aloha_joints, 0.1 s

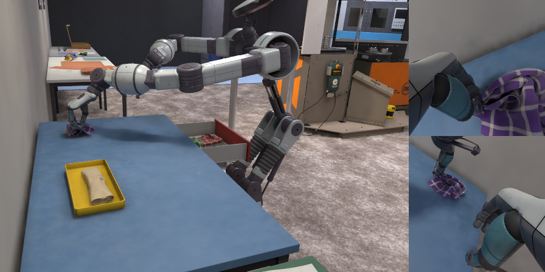R joints 115 60 -97 122 42 -66 74, 721 -216 996, 15 0 -99, 99 0 15, 50, tips 21 23 153, 30 93 154, 6 94 154. L joints 105 8 -85 49 46 -68 66, 1015 2 905, 0 1 -100, -96 -30 -1, 0, tips 19 -50 153, 28 -64 155, 6 -62 153. Torso joints 452. Base. Camera 1069 1715 1433, -36 -87 -33, -93 37 4
[1.835, 0.143, -1.478, 0.850, 0.796, -1.183, 1.144, 0.00, 0.019, -0.050, 0.153, 0.028, -0.064, 0.155, 0.006, -0.062, 0.153, 2.011, 1.051, -1.684, 2.132, 0.739, -1.155, 1.297, 0.42, 0.021, 0.023, 0.153, 0.030, 0.093, 0.154, 0.006, 0.094, 0.154, 0.452, 0.000, 0.000, 0.000]

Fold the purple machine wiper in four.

[1.836, 0.145, -1.476, 0.851, 0.797, -1.186, 1.140, 0.00, 0.025, -0.080, 0.139, 0.029, -0.043, 0.145, 0.007, -0.054, 0.149, 2.010, 1.051, -1.685, 2.131, 0.738, -1.155, 1.297, 0.42, 0.021, 0.022, 0.153, 0.030, 0.093, 0.154, 0.006, 0.094, 0.154, 0.452, 0.000, 0.000, 0.000]
